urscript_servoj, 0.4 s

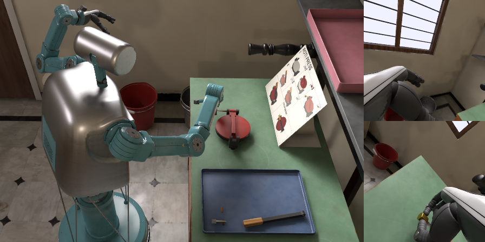R joints 69 2 -45 67 -141 73 164, 645 5 791, 8 -13 -99, 58 81 -6, 5, tips 18 33 106, 18 60 108, 6 45 63. L joints -21 55 105 141 93 -97 89, 319 444 1113, 67 -45 -59, -54 -84 3, 96, tips 15 12 123, 21 -106 124, 4 -106 125. Torso joints 189. Base. Camera -178 -1131 2115, 35 62 -71, 88 -48 1
servoj([1.2068, 0.0364, -0.7856, 1.1660, -2.4553, 1.2715, 2.8642]) # right
rq_move(243) # right
set_thumb([0.018, 0.033, 0.106]) # right
set_index([0.018, 0.060, 0.108]) # right
set_middle([0.006, 0.045, 0.063]) # right
servoj([-0.3643, 0.9679, 1.8397, 2.4617, 1.6185, -1.6988, 1.5502]) # left
rq_move(0) # left
set_thumb([0.015, 0.012, 0.123]) # left
set_index([0.021, -0.106, 0.124]) # left
set_middle([0.004, -0.106, 0.125]) # left
set_torso([0.189])
set_base([0.000, 0.000, 0.0000])

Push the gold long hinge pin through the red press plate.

servoj([1.2223, 0.0403, -0.7758, 1.1308, -2.4382, 1.2593, 2.8335]) # right
rq_move(255) # right
set_thumb([0.017, 0.035, 0.104]) # right
set_index([0.018, 0.055, 0.105]) # right
set_middle([0.007, 0.045, 0.063]) # right
